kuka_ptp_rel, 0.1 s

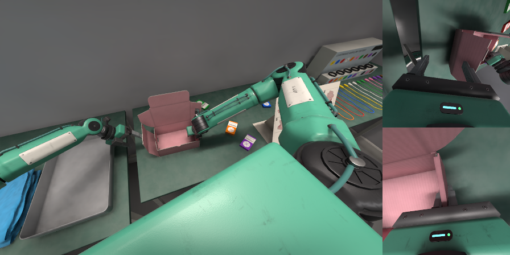R joints 82 52 -122 115 36 -59 101, 531 -284 20, 42 -10 -90, -23 -97 0, 9. L joints 74 33 -97 88 109 -50 29, 589 37 91, -11 -59 -80, -20 -78 60, 86. Torso joints 679. Base. Head -29 52. Camera 118 -35 683, 54 -30 -78, -48 -88 0

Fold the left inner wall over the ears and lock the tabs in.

R: PTP_REL {A1 -0.05, A2 -0.01, A3 -0.01, A4 -0.03, A5 -0.06, A6 0.02, A7 0.04}
R: GRIP(7.9)
L: PTP_REL {A1 -1.65, A2 -1.17, A3 0.77, A4 0.06, A5 -0.14, A6 2.69, A7 -1.02}
L: GRIP(86.0)
